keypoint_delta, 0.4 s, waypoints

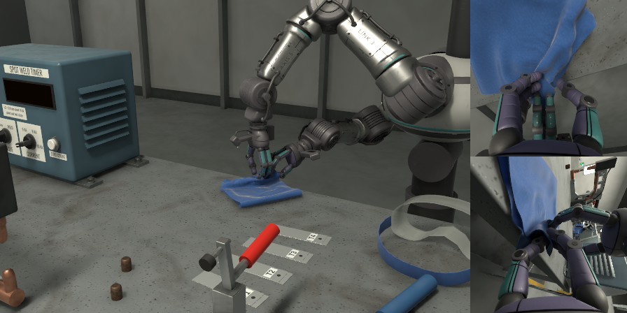R 70 386 1000, -75 31 -59, -29 -95 -13, 0, tips 0 -4 97, 8 3 99, -8 5 98. L 43 382 988, 0 100 0, -54 0 84, 17, tips 0 14 96, 8 -14 97, -8 -13 97. Camera 1272, -1 33 94, 100 2 0

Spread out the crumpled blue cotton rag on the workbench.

Rt500517490i500484491m500487494 L484480498499500504502500494t500500500i500499500m500499500
